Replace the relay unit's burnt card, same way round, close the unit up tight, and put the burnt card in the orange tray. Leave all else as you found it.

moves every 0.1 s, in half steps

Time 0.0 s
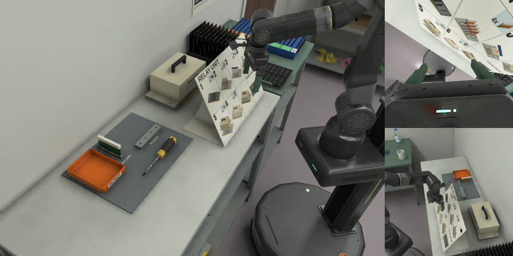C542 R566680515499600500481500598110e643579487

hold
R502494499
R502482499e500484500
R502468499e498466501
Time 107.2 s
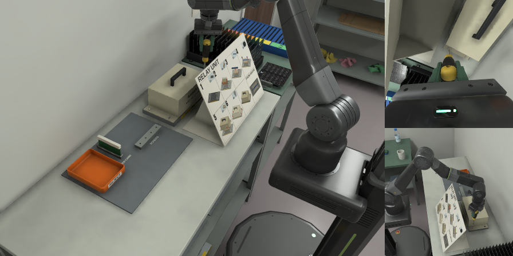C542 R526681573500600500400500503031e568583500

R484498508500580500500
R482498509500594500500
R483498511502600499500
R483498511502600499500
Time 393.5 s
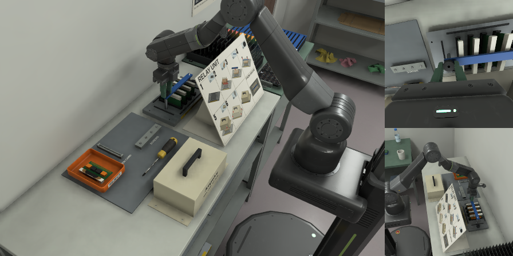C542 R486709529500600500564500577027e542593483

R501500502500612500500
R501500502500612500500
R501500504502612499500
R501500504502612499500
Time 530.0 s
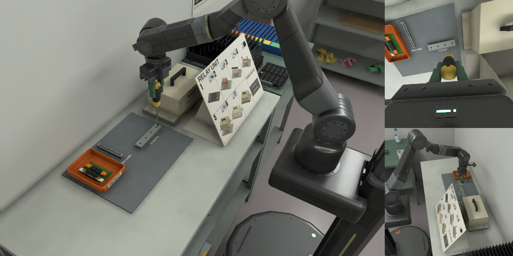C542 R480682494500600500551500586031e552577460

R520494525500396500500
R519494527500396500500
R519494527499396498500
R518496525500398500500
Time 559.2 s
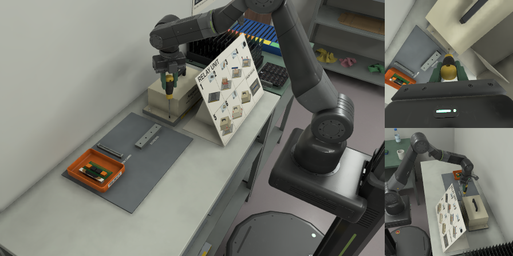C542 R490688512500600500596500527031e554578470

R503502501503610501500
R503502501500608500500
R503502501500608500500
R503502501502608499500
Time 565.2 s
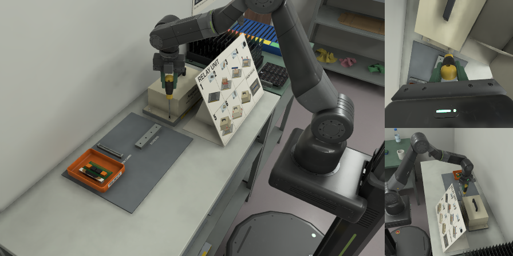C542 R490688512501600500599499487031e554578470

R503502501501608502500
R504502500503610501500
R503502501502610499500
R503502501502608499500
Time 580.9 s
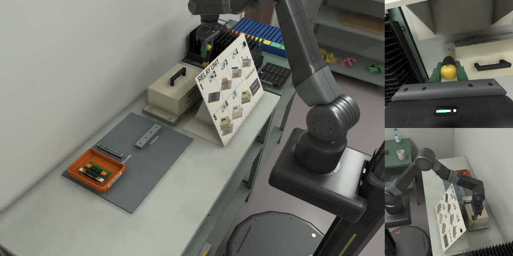C542 R527687573500600500445500416031e567584502

R501490497500446500500
R501494497500412500500
R499498498500398500500
R499498498500396500500
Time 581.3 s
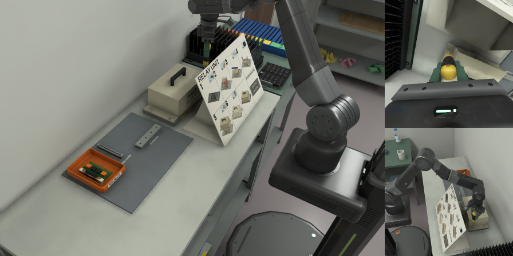C542 R527686573500600500496500400031e567584502

R499498498498396501500
R501496497498394501500
R501498497501394502500
R501498497501396502500
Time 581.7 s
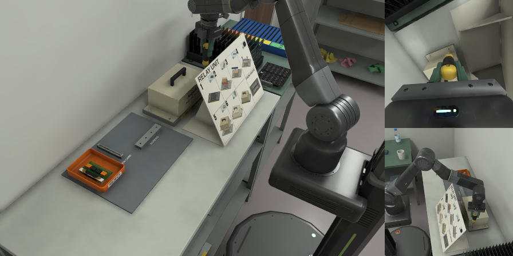C542 R526686573500600500574500433031e567584502

R501498497500396500500
R499498498500394500500
R499498498500394500500
R500496496500394500500
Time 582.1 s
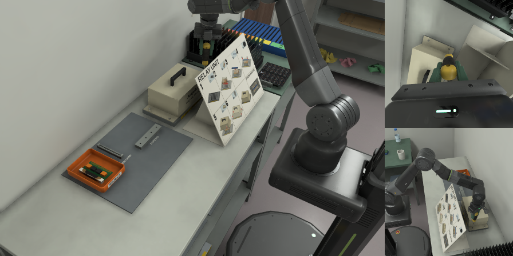C542 R526686573500600500600500496031e567584502

R500498496500394500500
R500498496500396500500
R501498497500396500500
R501498497500394500500
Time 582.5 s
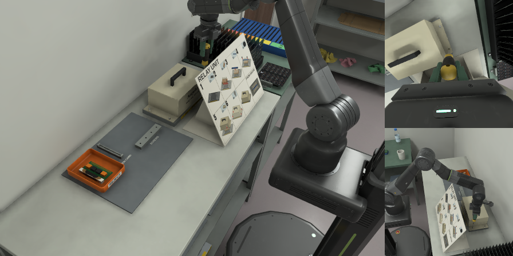C542 R526686573500600500567500574031e567584502

R501498497500394500500
R501498497500394500500
R503498497500396500500
R503498497500396500500
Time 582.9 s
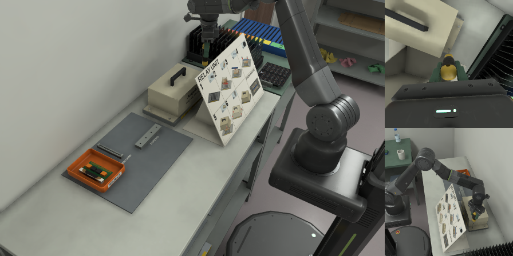C542 R526686572500600500495500600031e567584502

R501496497500394500500
R501496497500394500500
R501498497501394502500
R501498497501402502500
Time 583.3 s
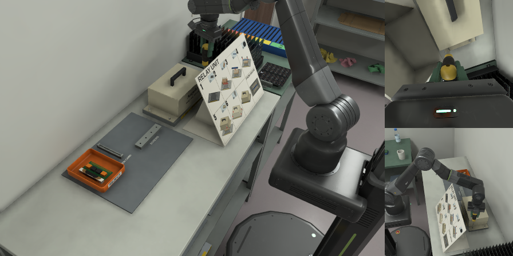C542 R526686572500600500432500574031e567584501

R501500497500438500500
R501502497
R501504497
R501504497500500500500
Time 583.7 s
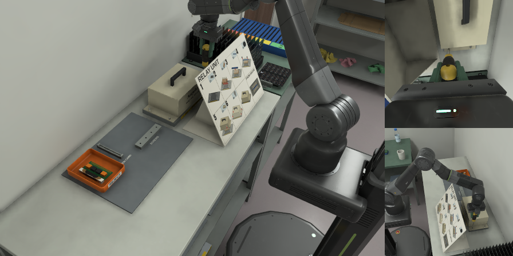C542 R527687572500600500415500553031e567584502

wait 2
R501502497
hold
R501502497500508500500
R501502497500544500500
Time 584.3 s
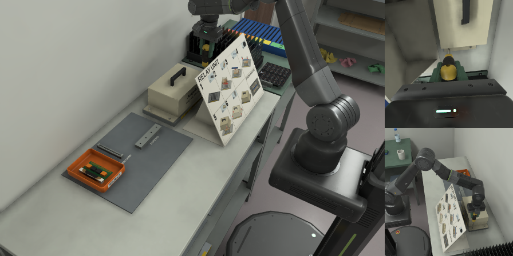C542 R527687572500600500415500553031e567584502

R501502497500584500500
R499502498500604500500
R499502498500608500500
R499502498500608500500
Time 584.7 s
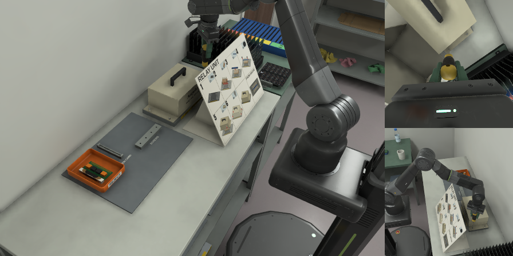C542 R526687572500600500470500595031e567584502

R501502497500608500500
R501502497500608500500
R501502497500610500500
R499502498500610500500
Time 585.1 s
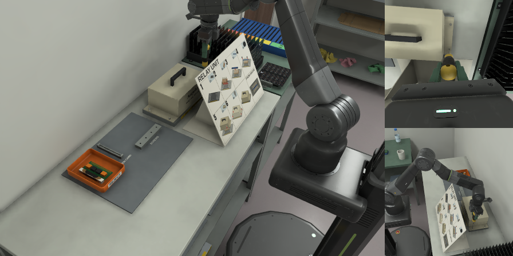C542 R526687573500600500538500593031e567584502

R500502500500608500500
R502502499500608500500
R501502497500608500500
R501502497502608499500
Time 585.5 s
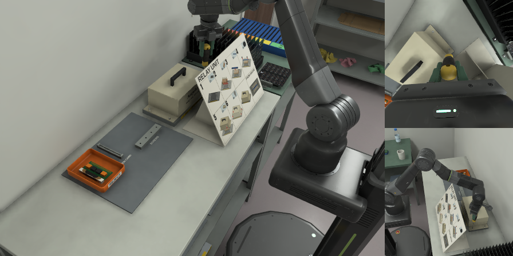C542 R526687573500600500596500528031e567585502

R501502497500608500500
R502502499500610500500
R502502499500610500500
R503502497500608500500
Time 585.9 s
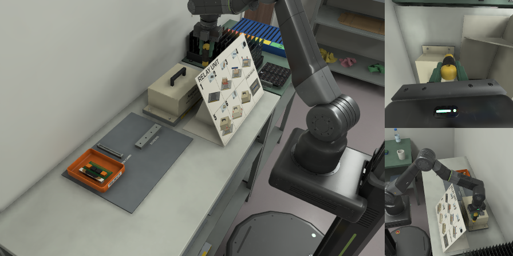C542 R526687573500600500587500451031e567585502

R503502497502608499500
R503502497500608500500
R501502497500608500500
R501502497500610500500
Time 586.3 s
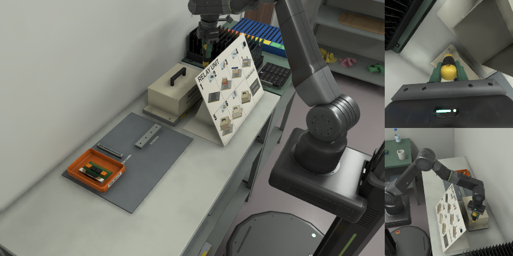C542 R527687573500600500526500403031e567585502

R501502497500610500500
R501502497500608500500
R501500497502600499500
R500496496502556499500
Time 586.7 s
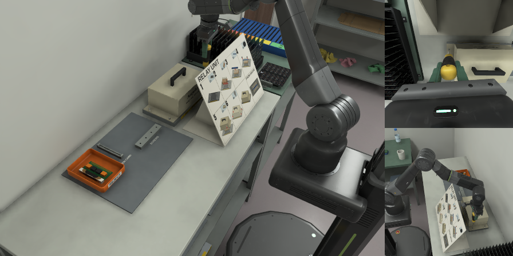C542 R527687573500600500451500413031e567585502

R501490497500504500500
R501490497500450500500
R501494497501414502500
R501498497500398500500
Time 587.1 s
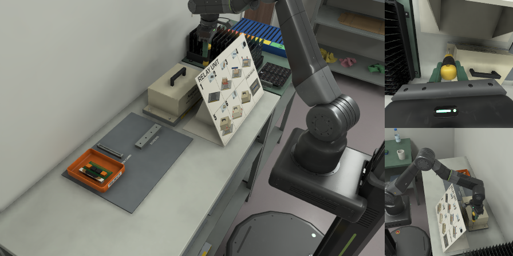C542 R527686573500600500477500403031e567584502

R502496499500396500500
R499498498498396501500
R499498498498394501500
R501498497500394500500
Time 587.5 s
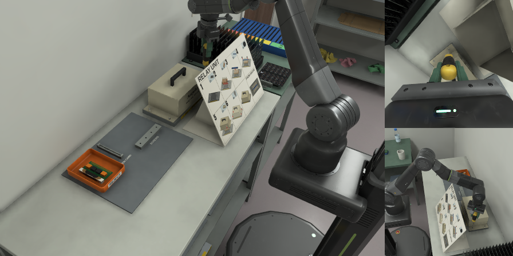C542 R526686573500600499552500415031e567584502

R501498497500396500500
R500498496500396500500
R499498496500394500500
R501498497500394500500
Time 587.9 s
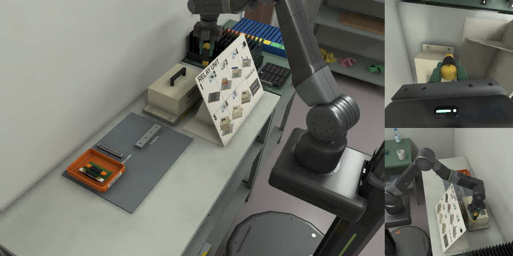C542 R526686573500600500597500476031e567584502

R501498497498394501500
R501498497498394501500
R501498497500396500500
R500496496501396502500
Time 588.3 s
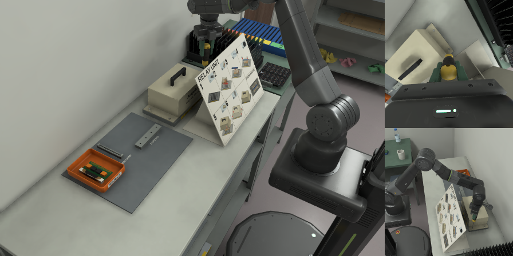C542 R526686573501600500586500552031e567584502

R500496496501394502500
R501498497500394500500
R501498497500394500500
R501498497500396500500
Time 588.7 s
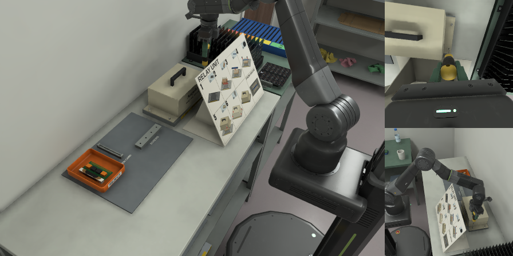C542 R526686573500600500524500597031e567584502

R503498497500396500500
R501498497500394500500
R501498497500394500500
R501498497501394502500
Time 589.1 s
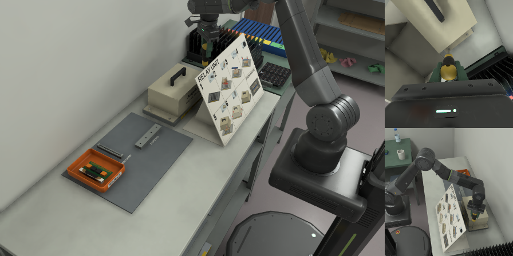C542 R526686573501600500448500586031e567584502

R501498497501402502500
R501500497500438500500
R501502497
R501504497
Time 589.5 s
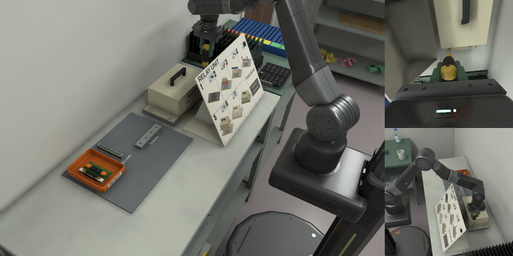C542 R527687572500600500415500553031e567584502

R501504497
R501502497500500500500
hold
hold
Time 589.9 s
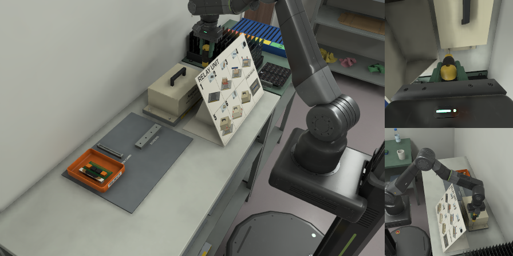C542 R527687572500600500415500552031e567584502

R501502497500544500500
R501502497500588500500
R501502497500606500500
R499502498502608499500
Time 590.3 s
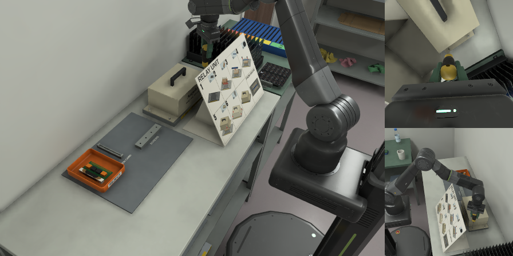C542 R527687572500600500460500592031e567584502

R499502498501610497500
R499502498500610500500
R502502499500608500500
R502502499500608500500
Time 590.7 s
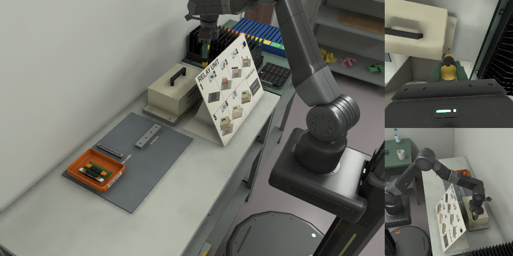C542 R526687573500600500538500593031e567585502

R501502497502608499500
R501502497502608499500
R502502499500610500500
R502502499500610500500
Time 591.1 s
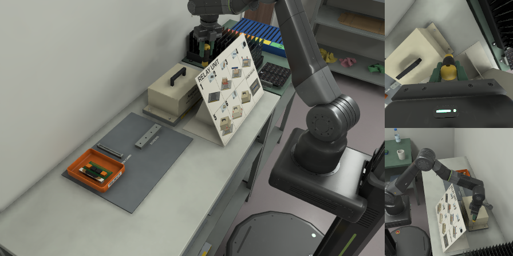C542 R526687573500600500593500537031e567585502

R502502499500608500500
R501502497502608499500
R501502497502608499500
R501502497500608500500
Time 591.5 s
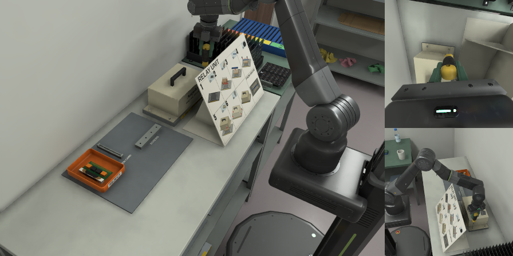C542 R526687573500600500595500470031e567585502

R504502499500610500500
R504502499500610500500
R503502497500608500500
R503502497502608499500
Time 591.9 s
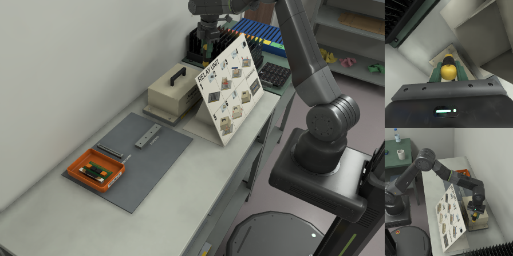C542 R527687573500600500536500407031e567585502

R501502497502610499500
R501502497500610500500
R501502497500608500500
R501500497500600500500
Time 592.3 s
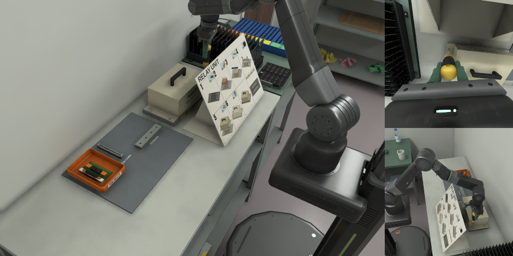C542 R527687573500600500459500409031e567585502

R501496497500556500500
R501490497500504500500
R501490497500450500500
R501494497500414500500
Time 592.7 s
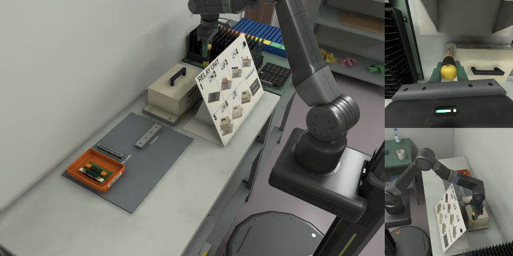C542 R527686573500600500467500405031e567584502

R501498497500398500500
R501498497501396502500
R501496497501396502500
R499496498500394500500
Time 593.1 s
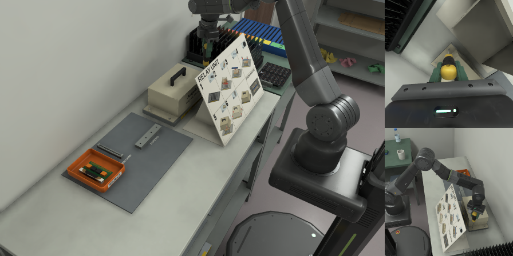C542 R527686573500600500543500410031e568584502

R499498498500394500500
R499498498498394501500
R501498497500396500500
R501498497500396500500
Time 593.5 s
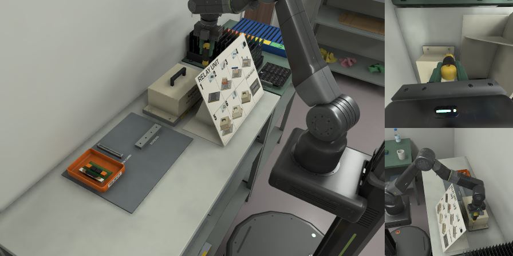C542 R526686573500600500594500466031e567584502

R500498496500394500500
R500498496500394500500
R501498497500394500500
R501498497500396500500
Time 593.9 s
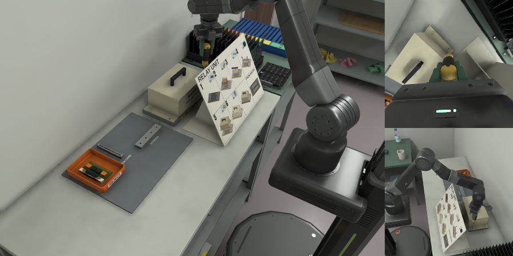C542 R526686573500600500590500543031e567584502

R501498497500396500500
R500498496500394500500
R500496496500394500500
R501498497500394500500
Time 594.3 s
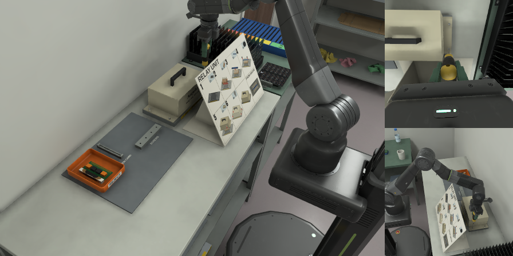C542 R526686572500600500533500594031e567584502

R501498497500394500500
R501498497500396500500
R501498497500396500500
R501498497500394500500
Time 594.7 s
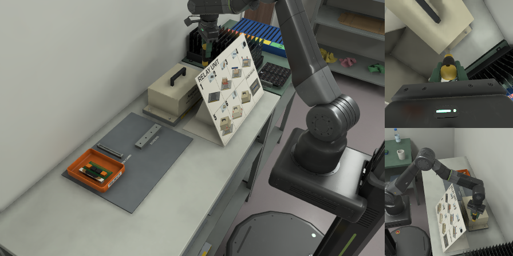C542 R526686572501600500466500594031e567584502

R501498497501394502500
R501498497499402503500
R503500497500438500500
R501502497
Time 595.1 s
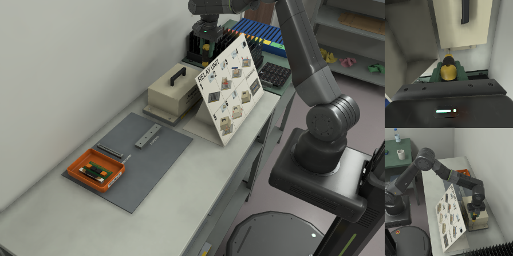C542 R527687572500600500416500554031e567584502

R501504497
R501504497500500500500
hold
R501502497
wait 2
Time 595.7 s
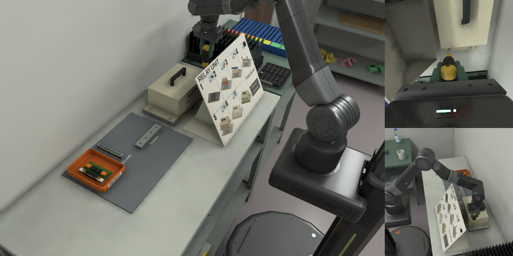C542 R527687572500600500415500553031e567584502

R501502497500544500500
R501502497500588500500
R499502498500606500500
R499502498499608498500
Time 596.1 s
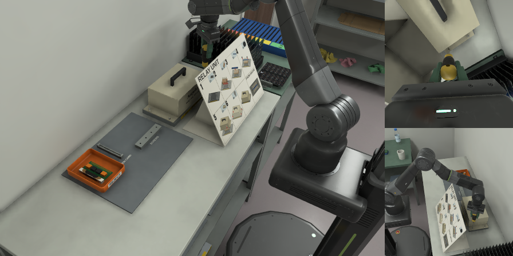C542 R526687572500600500460500592031e567584502

R499502498500610500500
R501502497502610499500
R501502497502608499500
R502502499500608500500
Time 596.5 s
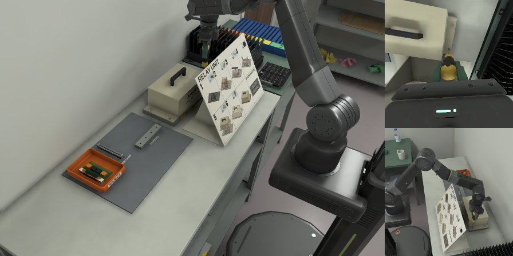C542 R526687572500600500538500593031e567584502

R502502499500608500500
R502502499500608500500
R501502497501608497500
R501502497500610500500
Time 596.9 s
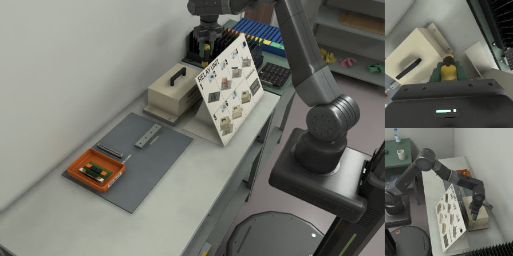C542 R526687573500600500593500538031e567585502

R502502499500610500500
R502502499500608500500
R501502497500608500500
R503502497502608499500
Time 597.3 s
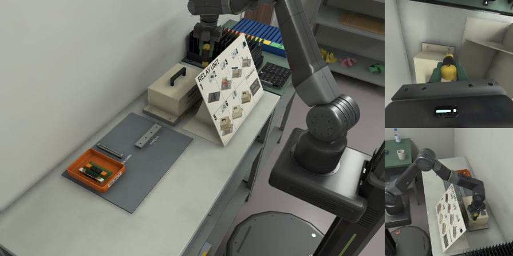C542 R526687573500600500595500469031e567585502

R503502497502608499500
R501502497500610500500
R502502499500610500500
R501502497500608500500
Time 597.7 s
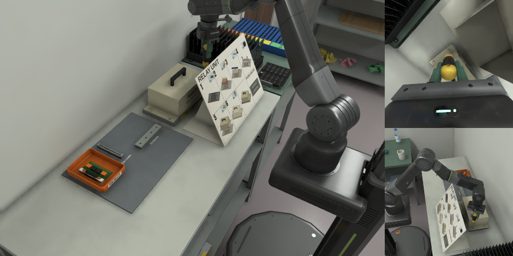C542 R527687573500600500535500406031e567585502

R503502497500608500500
R503502497502608499500
R503502497500608500500
R501500497500600500500
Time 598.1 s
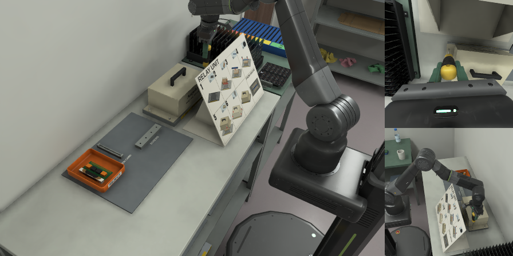C542 R527687573500600500459500409031e567585502

R501496497500558500500
R501490497500504500500
R501490497500450500500
R501494497500414500500
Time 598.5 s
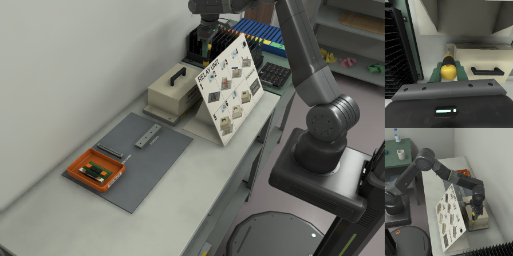C542 R527686573500600500468500405031e567584502

R499498498500398500500
R499498498500396500500
R501498497500396500500
R501498497500396500500
